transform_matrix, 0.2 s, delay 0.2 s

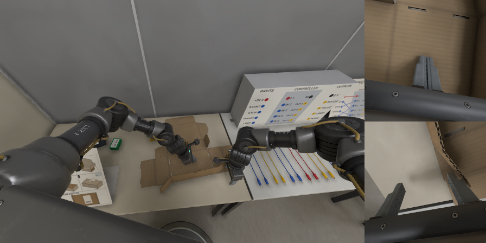R 454 -152 826, 0 -3 -100, 96 29 -1, 77. L 509 39 799, 18 -46 -87, -94 -34 -2, 0. Base. Camera 128 19 1542, 65 16 -74, 23 -97 0
right matrix: -0.294 0.956 0.004 0.454 0.955 0.294 -0.035 -0.152 -0.034 -0.006 -0.999 0.826; gripper: 0.077
left matrix: 0.293 -0.938 0.182 0.509 -0.820 -0.345 -0.456 0.039 0.491 -0.016 -0.871 0.799; gripper: 0.000
base: 0.000 0.000 0.000

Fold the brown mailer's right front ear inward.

right matrix: -0.305 0.952 0.005 0.452 0.952 0.305 -0.030 -0.152 -0.030 -0.005 -1.000 0.826
left matrix: 0.293 -0.939 0.183 0.509 -0.818 -0.345 -0.460 0.038 0.495 -0.015 -0.869 0.798; gripper: 0.015
